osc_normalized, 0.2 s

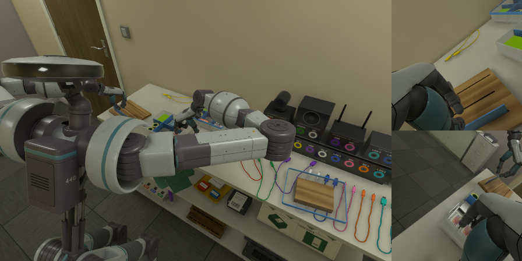R 559 -178 91, 1 -7 -100, -1 100 -7, 72, tips 21 -5 153, 21 121 154, 9 54 93. L 672 327 89, 4 -2 -100, -92 40 -4, 6, tips 22 -46 152, 30 -71 153, 6 -74 154. Base. Camera -327 -601 943, 70 29 -65, 35 -94 -5

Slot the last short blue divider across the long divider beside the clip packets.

[0.000, 0.000, 0.000, 0.000, 0.000, 0.000, -0.20, 0.000, 0.000, 0.000, 0.000, 0.000, 0.000, 0.000, 0.000, 0.000, 0.009, 0.040, 0.005, -0.002, 0.001, -0.013, 0.82, -0.005, -0.003, 0.002, 0.000, -0.003, 0.003, 0.000, 0.004, -0.001, 0.000, 0.000, 0.000]
